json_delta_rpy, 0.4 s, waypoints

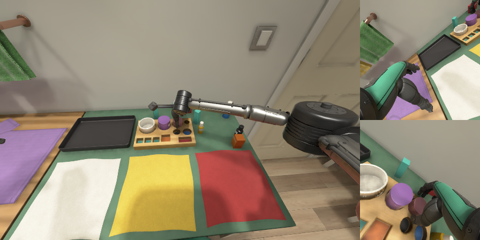R 610 -36 831, 4 -1 -100, 100 1 4, 60, tips 15 9 124, 24 84 125, 6 84 125, -10 41 65, -22 39 59. L 330 432 1010, -1 1 -100, -100 0 1, 96, tips 15 12 123, 21 -106 124, 4 -106 125, -13 -107 122, -28 -104 102. Base. Head -5 36. Camera 149 -8 1282, 71 -7 -70, -9 -100 1

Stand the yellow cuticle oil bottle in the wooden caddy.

{"right": {"position": {"x": 0.0, "y": 0.0, "z": 6.0}, "grip": 0.62, "thumb": {"thumb_x": -0.5, "thumb_y": -0.4, "thumb_z": 0.0}, "index": {"index_x": 0.0, "index_y": -0.5, "index_z": -0.1}, "middle": {"middle_x": 0.0, "middle_y": 0.2, "middle_z": 0.0}, "ring": {"ring_x": 0.0, "ring_y": -1.1, "ring_z": 0.3}, "little": {"little_x": 0.7, "little_y": -0.3, "little_z": 0.1}}, "left": {"position": {"x": 0.9, "y": -0.4, "z": 0.4}, "rotation": {"roll": -0.5, "pitch": -0.3, "yaw": 0.1}}, "base": {"forward": 0.3, "left": 0.0, "turn_left": 0.0}, "head": {"pan": 0.1, "tilt": -0.9}}
